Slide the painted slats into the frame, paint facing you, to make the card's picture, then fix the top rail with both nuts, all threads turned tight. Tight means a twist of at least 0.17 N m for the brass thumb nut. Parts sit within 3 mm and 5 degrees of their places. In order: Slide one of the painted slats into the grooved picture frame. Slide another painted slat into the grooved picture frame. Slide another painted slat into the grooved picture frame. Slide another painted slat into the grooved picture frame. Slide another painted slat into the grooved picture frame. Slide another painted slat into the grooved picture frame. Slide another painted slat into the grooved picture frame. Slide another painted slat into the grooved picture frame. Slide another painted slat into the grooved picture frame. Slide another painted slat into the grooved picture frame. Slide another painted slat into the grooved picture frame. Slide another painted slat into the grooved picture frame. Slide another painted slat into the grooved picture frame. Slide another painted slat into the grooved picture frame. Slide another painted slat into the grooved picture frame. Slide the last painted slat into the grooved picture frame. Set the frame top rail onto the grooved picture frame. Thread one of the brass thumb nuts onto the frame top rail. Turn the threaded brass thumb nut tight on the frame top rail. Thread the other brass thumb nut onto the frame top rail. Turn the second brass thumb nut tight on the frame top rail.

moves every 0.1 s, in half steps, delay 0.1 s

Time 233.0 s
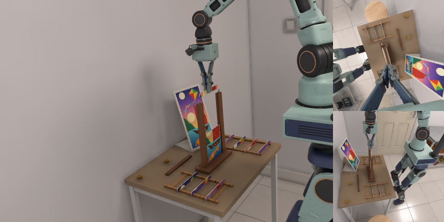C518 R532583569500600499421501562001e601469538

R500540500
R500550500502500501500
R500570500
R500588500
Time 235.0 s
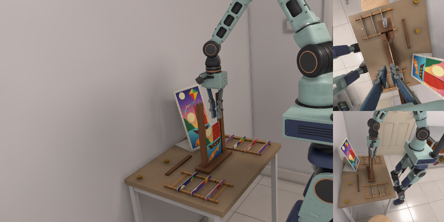C518 R542610569500600500421500562014e594476549

R592496519
R584524529
R576552540
R569570548
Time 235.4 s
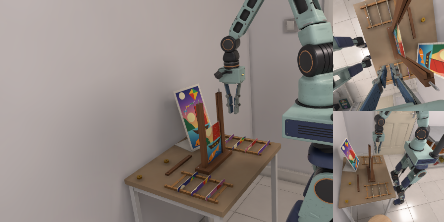C518 R561611574499600500421500562014e606471544

R560582553
R551586554
R545590556
R539592555
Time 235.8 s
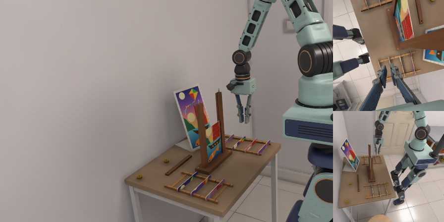C518 R573629585500600498421501562014e607479559

R535596550
R528598542
R517584527
R510566515
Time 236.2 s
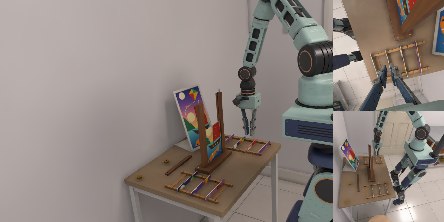C518 R581649595500600498421501562014e604495575

R503534506
R501512503
hold
R498500499
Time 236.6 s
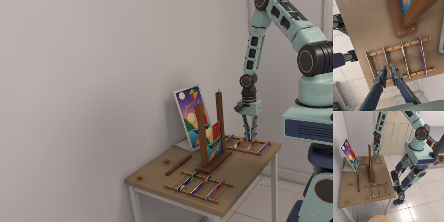C518 R581656596500600499421500562014e601502579

hold
hold
R500516500
R500532500
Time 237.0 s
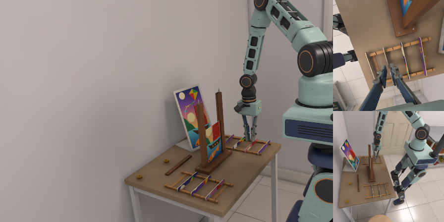C518 R581656596500600500421500562014e600502579

R500536500
R500530500
R502516501
R500506500
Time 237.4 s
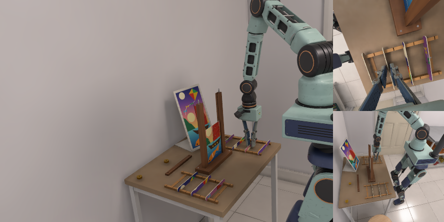C518 R581663596500600499421500562014e597507582

hold
R500500500500500500486
hold
hold
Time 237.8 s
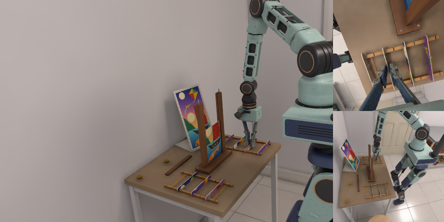C518 R581664596500600499421500562002e596508582

hold
R500494500
R500470500
R498440499
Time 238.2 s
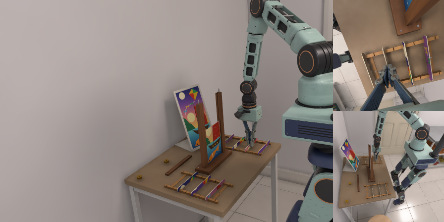C518 R581661596500600499421500562001e598506581

R496412495
R488396489
R477394479
R467398469
